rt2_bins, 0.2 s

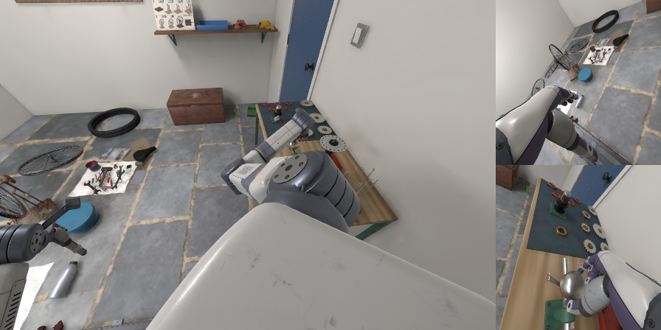R 189 -745 103, 0 0 -100, 9 -100 0, 35, tips 16 13 124, 15 82 125, 6 43 74, -10 40 65, -21 39 59. L 622 50 144, 0 0 -100, -100 0 0, 96, tips 15 12 123, 21 -106 124, 4 -106 125, -13 -107 122, -28 -104 102. Base. Head -61 49. Camera 87 -69 662, 32 -58 -75, -88 -48 0

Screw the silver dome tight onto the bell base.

0 128 128 128 130 128 63 207 129 134 127 129 122 127 128 128 127 128 128 127 128 128 127 128 128 128 128 128 128 0 128 128 128 128 128 128 128 128 128 128 128 128 128 128 128 128 128 128 128 128
